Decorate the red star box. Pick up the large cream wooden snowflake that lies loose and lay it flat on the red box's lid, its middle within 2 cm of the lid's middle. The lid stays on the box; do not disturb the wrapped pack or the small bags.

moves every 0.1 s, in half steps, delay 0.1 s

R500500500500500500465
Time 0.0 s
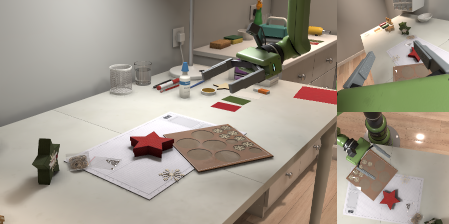C521 R530569474414528457455501589104

R492512493501500497500
R480530484505500493500
R464552472508500486500
R452572463512500480500
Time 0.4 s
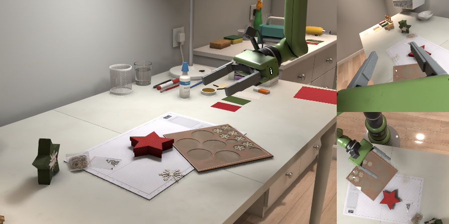C521 R527574471416533457455501589073

R444584458511502475500
R443590454514502472500
R443590456516502471500
R446588457517502468500
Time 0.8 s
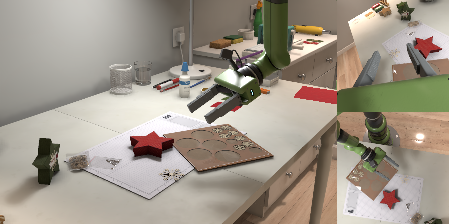C521 R516591462423550461456501590069

R451586461517502465500
R456578465517502465500
R465564474516502471500
R476548481512502477500
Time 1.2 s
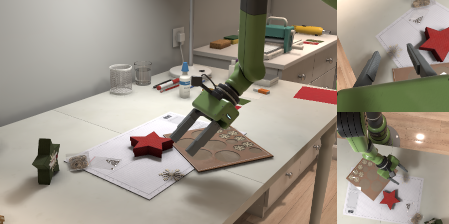C521 R507606455436570469457500590069

R487530489509500483500
R492516493
R494506497
hold
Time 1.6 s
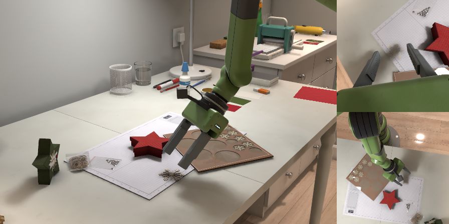C521 R505611454441576472457500590069

R500500500
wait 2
R499502498
R493516495
R486530492
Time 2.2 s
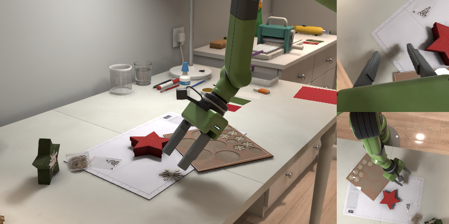C521 R504612453441576472457500590069

R486536492
R490532494
R495524498
R498516501
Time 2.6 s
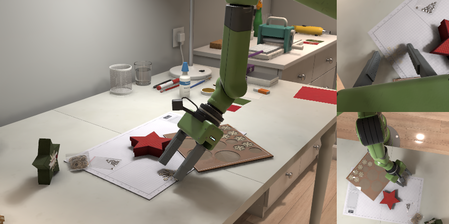C521 R502618452441576472457500590069

R500506500
hold
hold
hold
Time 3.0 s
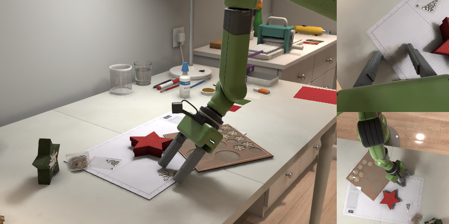C521 R502618452441575472457500590069

hold
R500504500499500498490
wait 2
R502502499500500500500
R502496499
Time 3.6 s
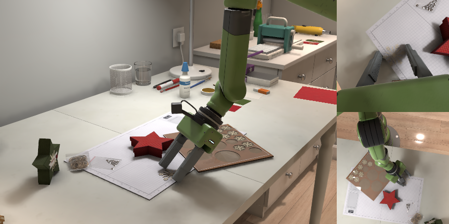C521 R502619452441576472457500590061

R502484499
R500468500
R498454505
R497452511
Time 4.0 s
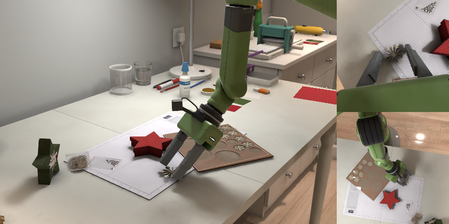C521 R502615452441575472457500590061

R493456516
R494472515
R496486509
hold
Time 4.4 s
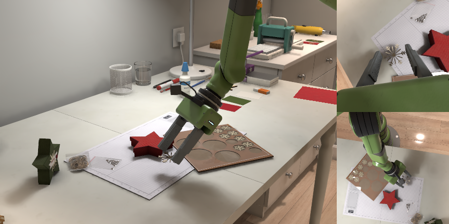C521 R501607455441576472457500590061

hold
R491494521500506500500
R481488547500512500500
R467486580500518500500
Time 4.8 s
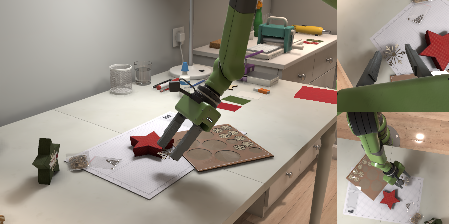C521 R499606459440576474460500592061

R458492601500522500500
R454504615500526500500
R456516614500526500500
R468528586500524500500
